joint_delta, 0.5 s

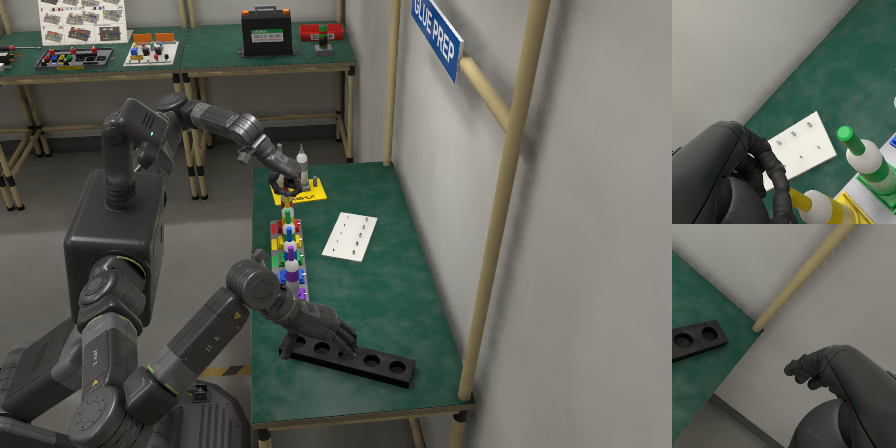R joints 126 81 -86 115 88 -83 29, 448 -369 1024, 0 0 -100, 100 9 0, 96, tips 15 -12 123, 21 106 124, 4 106 125, -13 107 122, -28 104 102. L joints 132 84 -109 133 79 -66 38, 417 289 924, 2 0 -100, -97 25 -2, 0, tips 17 -40 104, 20 -50 105, 6 -44 65, -10 -43 57, -22 -41 52. Torso joints 179. Base. Camera 401 -1155 1898, 8 80 -60, 99 -10 0

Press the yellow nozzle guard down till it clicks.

R502498501499501498500500 L498500501500505494498500t502489496i501509496m500499498r499499499l500499499 T499 B500500500
